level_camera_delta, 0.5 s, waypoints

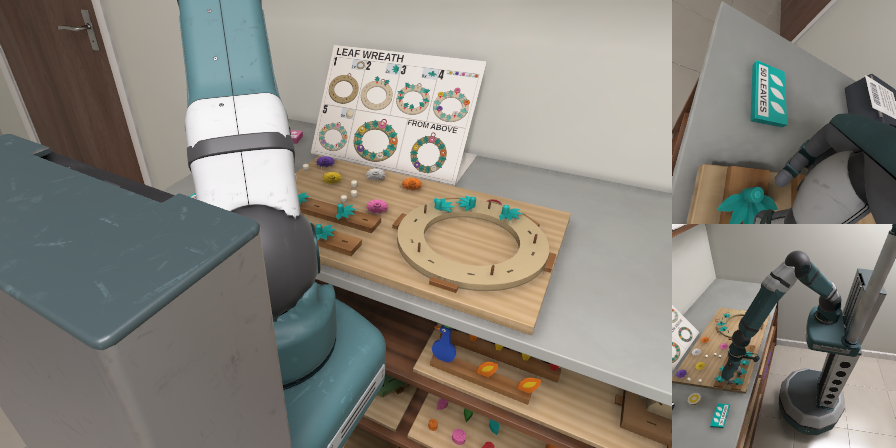R -204 518 901, 20 96 -17, -40 24 88, 15, tips 15 26 125, 15 68 125, 6 43 74. Base. Camera 595, -2 56 83, 100 3 0

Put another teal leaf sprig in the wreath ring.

R494519497500499500501t500499500i500500500m500500500 B500500500
